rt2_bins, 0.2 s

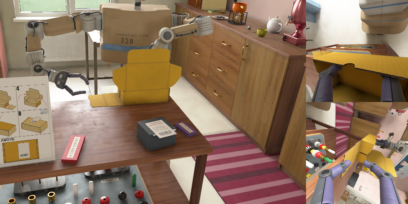R 377 -302 848, 16 94 -31, -25 34 90, 30, tips 0 -24 146, 0 23 147. L 348 -21 835, 0 -41 -91, -10 91 -41, 40, tips 0 28 146, 0 -28 146. Base. Camera 1841 -256 1497, -88 19 -44, 18 98 6

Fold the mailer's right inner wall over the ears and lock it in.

0 128 128 128 128 128 128 194 128 128 128 128 128 128 145 140 130 131 109 137 174 128 128 128 128 128 128 128 128 128
